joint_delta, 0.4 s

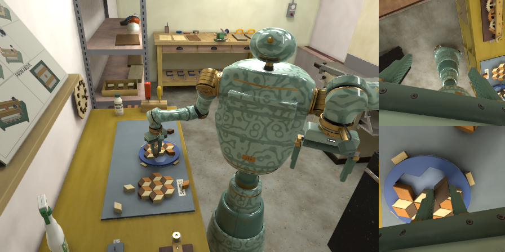R joints -37 12 50 127 83 -129 -43, 102 -486 93, 1 -1 -100, 87 -49 1, 29. L joints 129 32 -109 80 161 -120 86, 481 200 502, 0 0 -100, 0 -100 0, 110. Torso joints 481. Base. Camera 1087 69 935, -80 -30 -52, -37 93 4

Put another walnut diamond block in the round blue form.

R498488498498485512475492 B500500500
